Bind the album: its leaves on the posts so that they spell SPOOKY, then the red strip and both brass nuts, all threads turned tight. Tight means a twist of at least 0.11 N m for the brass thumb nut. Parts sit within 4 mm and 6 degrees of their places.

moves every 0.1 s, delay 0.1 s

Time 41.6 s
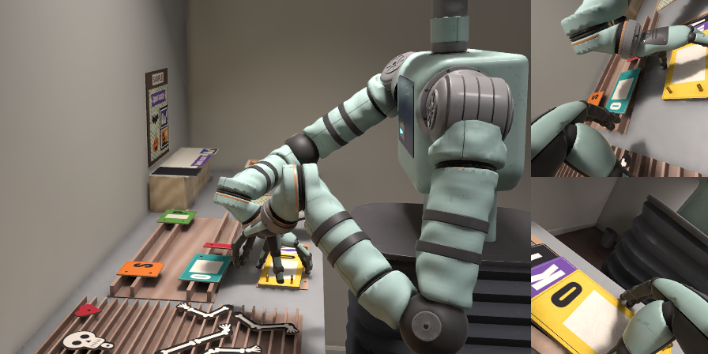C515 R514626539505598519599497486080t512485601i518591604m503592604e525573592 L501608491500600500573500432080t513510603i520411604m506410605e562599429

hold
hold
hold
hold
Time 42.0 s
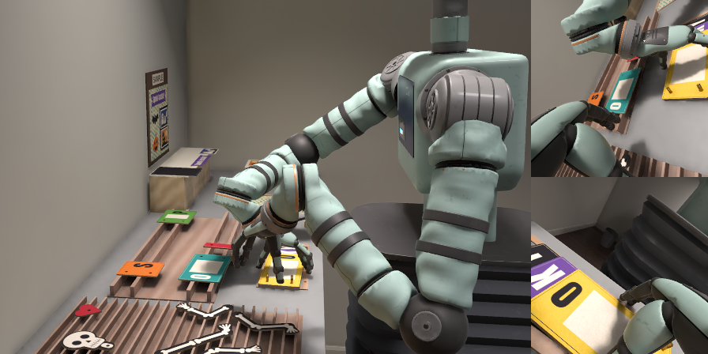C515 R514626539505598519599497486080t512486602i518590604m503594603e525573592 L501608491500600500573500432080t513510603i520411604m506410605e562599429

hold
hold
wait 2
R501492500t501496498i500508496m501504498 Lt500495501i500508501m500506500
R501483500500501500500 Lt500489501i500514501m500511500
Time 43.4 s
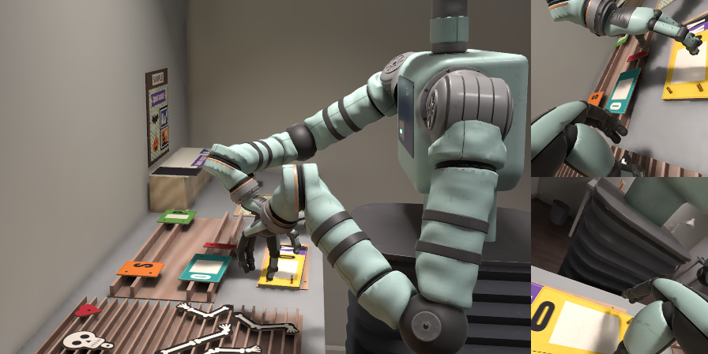C515 R507613538512599511578497437080t513482599i517595602m503598601e528571602 L501608491500600500573500432036t513486605i520437605m506437605e562599429

R488499498499530502500e516513510 Lt501489498i500507499m500506498
R488499497499530502500e516512510 Lt500498500i500501500m500502500
R487500497499530502500e517512509 Lt500501500i500499500m500499500
R487499498499530502500e517511508 Lm500497501
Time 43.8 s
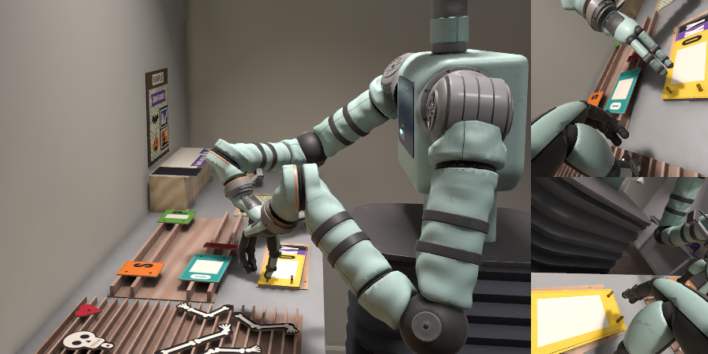C515 R501613536513599503541498409080t513482599i517595602m503598601e535576606 L501608491500600500573500432027t513480604i520440605m506440605e562599429

R488499498499530502500e517511507
R488499497499530503500e517511505 Lt500501500
R488499497500530503500e516511503
R488500497500530502500
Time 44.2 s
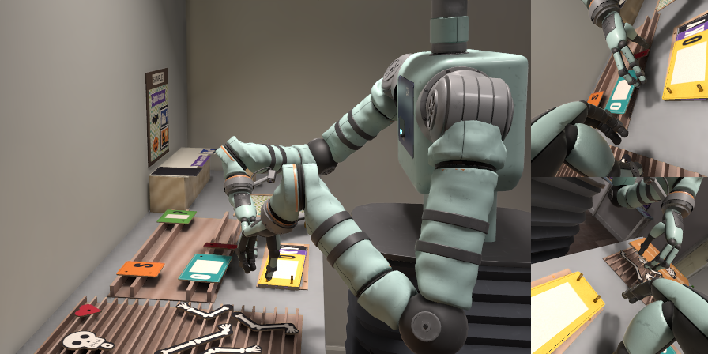C515 R496613535511599497501497400080t513482599i517595602m503598601e540580609 L501608491500600500573500432032t513483604i520438605m506438605e562599429

R488500496500530502500
R488499496500530503500
R489499496501530503500e512513491
R489499497501530502500e510514486
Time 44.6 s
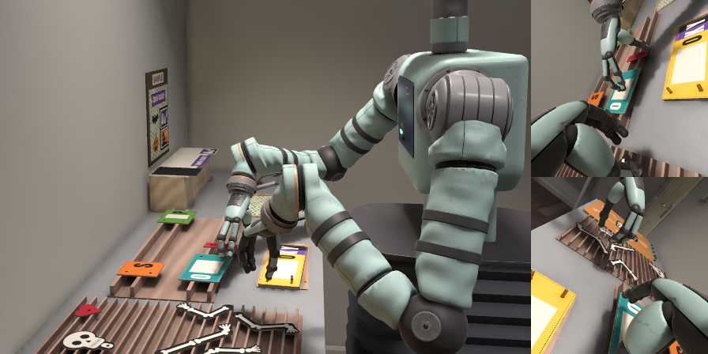C515 R489614533505600493450497413080t513482599i517595602m503598601e547586607 L501608491500600500573500432032t513483604i520438605m506438605e562599429

R488500496501530502500e508514482
R488500496502530502500e506515477
R488499496502530502500e505514473
R488499496502530501500e504513469
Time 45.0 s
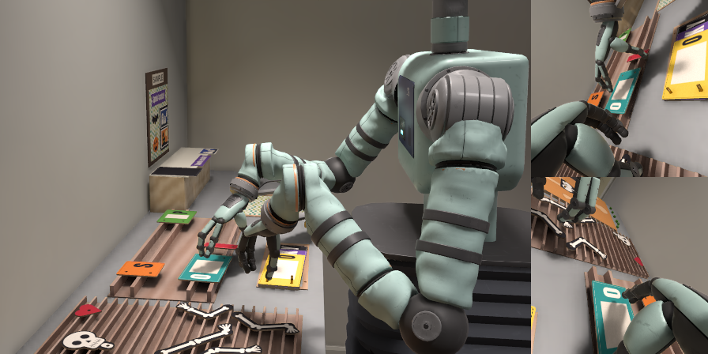C515 R483614532500600494417496445080t513482599i517595602m503598601e550592598 L501608491500600500573500432032t513483604i520438605m506438605e562599429

R488500496503530501500
R489500495503530501500
R490500495503528501500e493503471
R490499496503526501500e486496481
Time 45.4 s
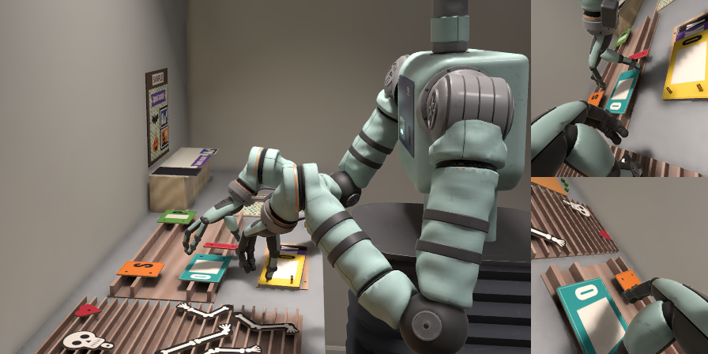C515 R477614531497600497402496483080t513482599i517595602m503598601e551596586 L501608491500600500573500432032t513483604i520438605m506438605e562599429

R492499498502520501500e486494487
R495499498501513500500e489494493
R499498499501506500500e493497497
R501498500
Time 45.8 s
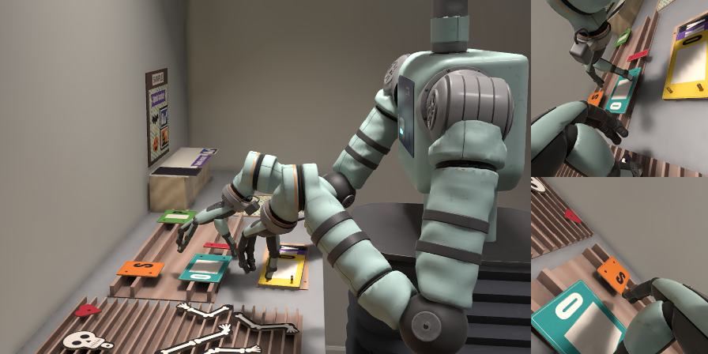C515 R473615529496600500401496514080t513482599i517595602m503598601e546594580 L501608491500600500573500432032t513483604i520438605m506438605e562599429

hold
hold
R501503500
R501508500e496496509
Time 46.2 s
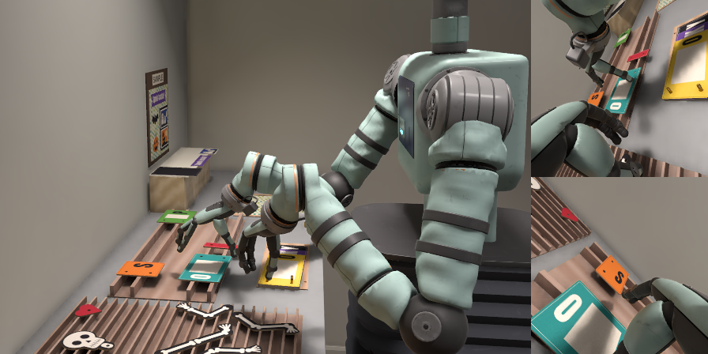C515 R473615529496600501401495515080t513482599i517595602m503598601e545594580 L501608491500600500573500432032t513483604i520438605m506438605e562599429

R501513500499499500500e493494514
R500515501e496496511
R500513501
R501508500
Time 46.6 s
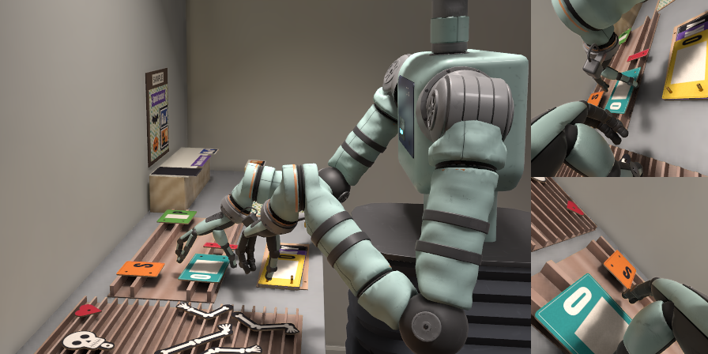C515 R473621529496600501401496514080t513482599i517595602m503598601e544592584 L501608491500600500573500432032t513483604i520438605m506438605e562599429

R502504500
hold
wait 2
Rt499506503i500490504m500495503
hold
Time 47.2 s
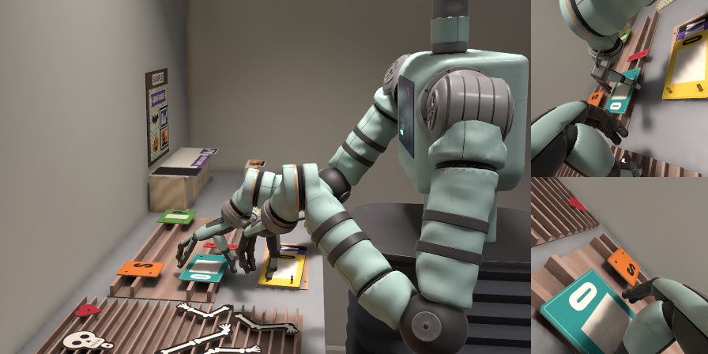C515 R473623529496600500401496514080t513482600i517595602m503597601e544592584 L501608491500600500573500432032t513483604i520438605m506438605e562599429

Rt500506503m500495503
Rt500506502i500495500m500495502
Rt500505502i500497500m500495502
Rt500501500i500502499m500495501
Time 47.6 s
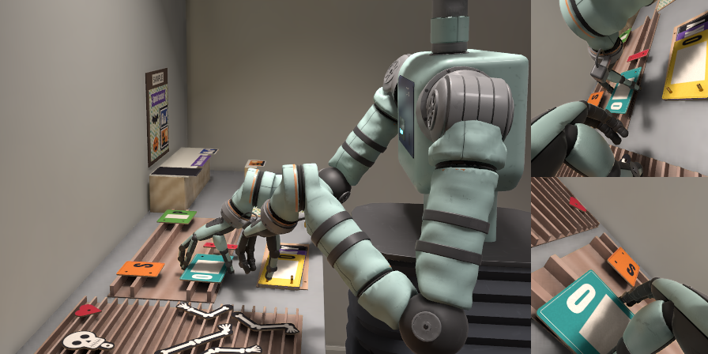C515 R473623529496600500401496514080t513488603i517585606m503592604e544592584 L501608491500600500573500432032t513483604i520438605m506438605e562599429

Rt500499500m500496501
Rm500495500
Rm500495500
Rm500496500
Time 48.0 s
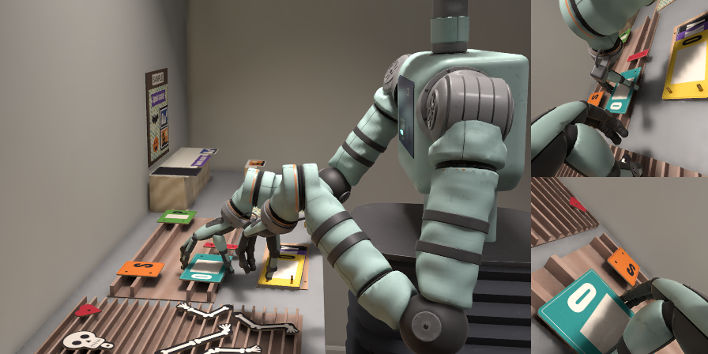C515 R473623529496600500401496514080t513488603i517587605m503586606e544592584 L501608491500600500573500432032t513483604i520438605m506438605e562599429

Rt500504501i500496501m500501500
Rt500506502i500495501m500501500
hold
Rt500503501m500499500
hold
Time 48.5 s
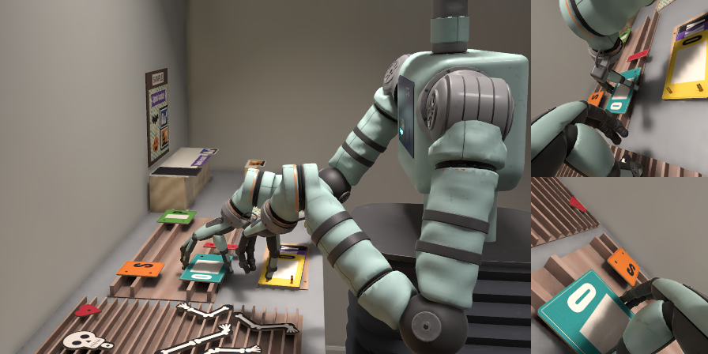C515 R473623529496600500401496514080t513489603i517584605m503585605e544592584 L501608491500600500573500432032t513483604i520438605m506438605e562599429

hold
R501491500
R501482501500499500500
R503477501500493500500
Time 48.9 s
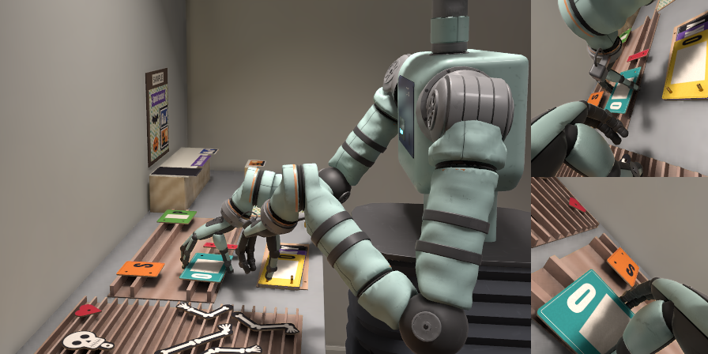C515 R473620529496600500401496514080t513489603i517584605m503585605e544592584 L501608491500600500573500432032t513483604i520438605m506438605e562599429

R506477502500485501500
R509485503499479500500e495490529
R510495503499475499500
R510498504499472500500
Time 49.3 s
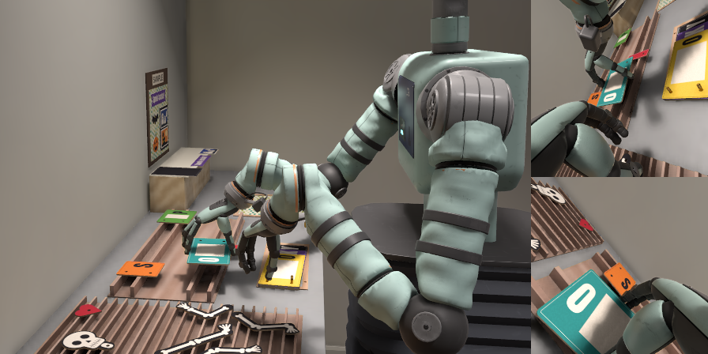C515 R476613529496600499400495493080t513489603i517584605m503585605e543590591 L501608491500600500573500432032t513483604i520438605m506438605e562599429

R511499503499472500500
R511499503499472499500
R511499503499472499500
R510499503499472499500
